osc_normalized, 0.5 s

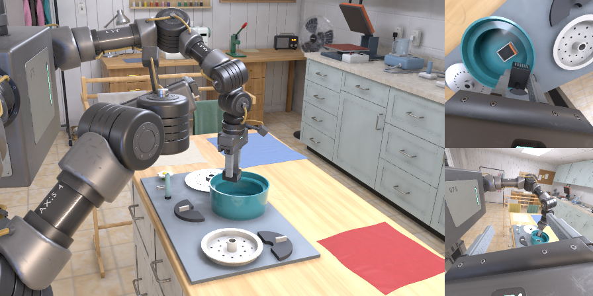R 379 -221 500, -4 100 -7, 93 6 35, 110. L 600 198 160, 0 0 -100, -56 -83 0, 35. Base. Camera 372 -1037 713, 15 92 -36, 99 -15 2

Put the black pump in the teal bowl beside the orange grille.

[0.000, 0.000, 0.000, 0.000, 0.000, 0.000, -1.00, 0.131, 0.128, 0.013, -0.005, 0.001, -0.751, 0.46, 0.000, 0.000, 0.000]
